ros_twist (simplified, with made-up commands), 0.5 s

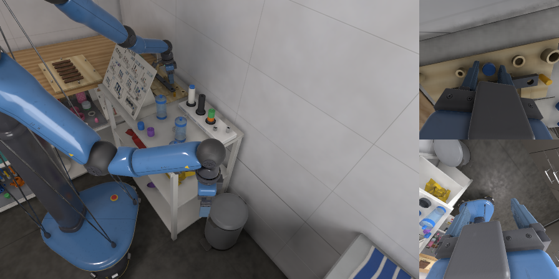R 592 -300 240, 0 0 -100, 0 -100 0, 94. L 420 673 38, 13 3 -99, 25 -97 0, 44. Base. Camera 523 -698 931, 10 69 -72, 99 -4 11

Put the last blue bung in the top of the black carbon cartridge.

right_twist: {linear: {x: 0.000, y: 0.000, z: 0.000}, angular: {x: 0.00, y: 0.00, z: 0.00}}
right_gripper: {position: 0.094}
left_twist: {linear: {x: -0.001, y: -0.001, z: -0.001}, angular: {x: 0.00, y: 0.00, z: 0.00}}
left_gripper: {position: 0.017}
cmd_vel: {linear: {x: 0.000, y: 0.000}, angular: {z: 0.000}}
